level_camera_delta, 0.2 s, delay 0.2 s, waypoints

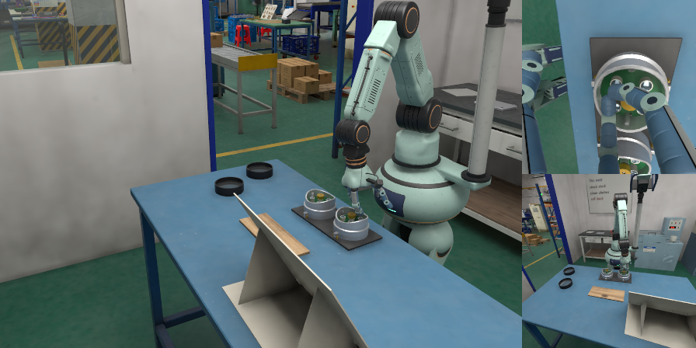R 302 659 1261, 17 98 0, -98 17 0, 51, tips 0 -85 146, 7 3 147, -7 3 146. Base. Camera 749, 0 39 92, 100 0 0

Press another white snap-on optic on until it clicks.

R502518492500537500497t500500500i498500499m502500499 B500500500
